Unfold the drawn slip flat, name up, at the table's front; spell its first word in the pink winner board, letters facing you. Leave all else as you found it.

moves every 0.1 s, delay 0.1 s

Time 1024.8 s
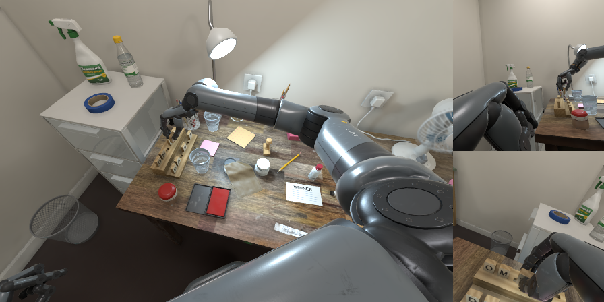C552 R456622366478595477408488538007t517535623i525558625m506559624r487542557e566574325 L405624256542564564534554423000t524456581i523453624m506456575r487460567e437573143 E478552

R552494494501516505500
R552496494501516505500
R552497495502515504500
R552499496502514504500
R553500497501513504500
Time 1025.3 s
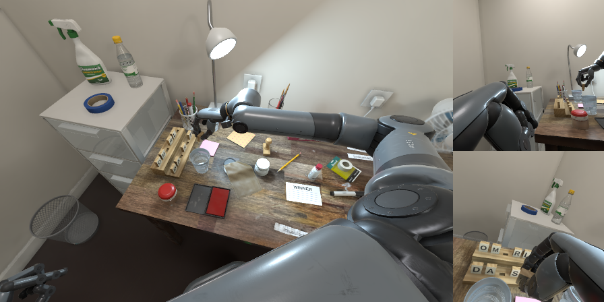C552 R487620363464593491426478564007t517535623i525558625m506559624r487542557e597570310 L405624256542564564534554423000t524456581i523453624m506456575r487460567e437573143 E478552

R553502498501511504500
R553503499501511503500
R553504499501511503500
R553504499501511503500
R553504499501510503500
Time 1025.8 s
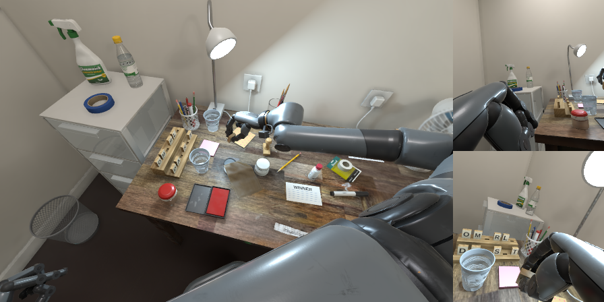C552 R515621362457590501442472576007t517535623i525558625m506559624r487542557e614559290 L405625256542564564534554423000t524456581i523453624m506456575r487460567e437573143 E478552

R554504499502510502500
R554504502502511502500
R555504505501511503500
R555504508501511503500
R554504511502511502500
